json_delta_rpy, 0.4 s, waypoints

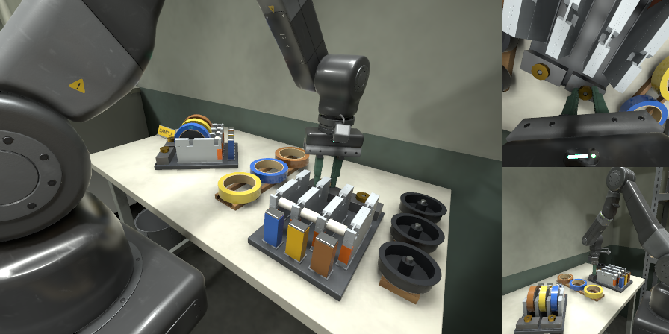R 502 -187 55, 0 0 -100, -44 90 0, 25. Base. Camera 21 -290 331, 75 47 -46, 54 -84 1

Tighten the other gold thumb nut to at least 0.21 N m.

{"arm": {"position": {"x": -0.1, "y": -0.3, "z": 1.4}, "rotation": {"roll": 0.0, "pitch": 0.1, "yaw": -27.2}, "grip": 0.32}}
